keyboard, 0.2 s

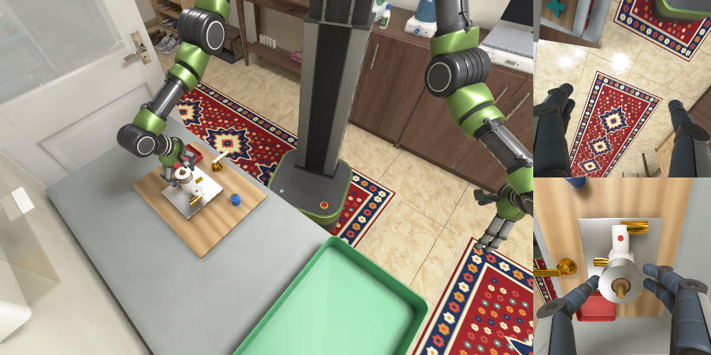R -324 698 541, -1 100 0, -62 -1 -79, 57, tips 0 -38 145, 12 37 147, -12 36 147. L 567 688 329, 0 100 0, 41 0 91, 126, tips 0 75 145, 12 -74 147, -12 -74 147. Base. Camera 828, -4 80 60, 100 5 0

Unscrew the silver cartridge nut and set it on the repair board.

R> f1 s1 e24
